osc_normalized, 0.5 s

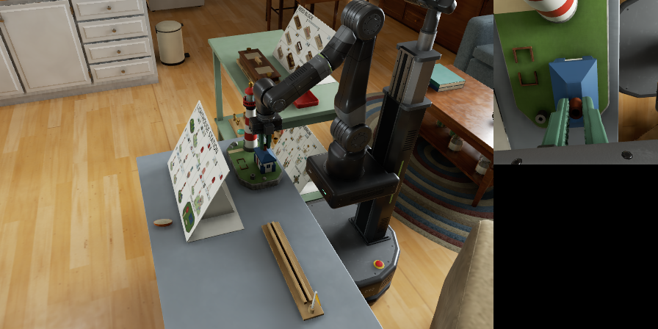R 392 -40 865, 0 0 -100, -100 0 0, 14. Base. Camera 814 1058 1739, -24 -74 -63, -95 31 -1

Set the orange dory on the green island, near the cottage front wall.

[-0.002, -0.001, 0.062, 0.000, 0.000, 0.000, 0.47, 0.000, 0.000, 0.000]
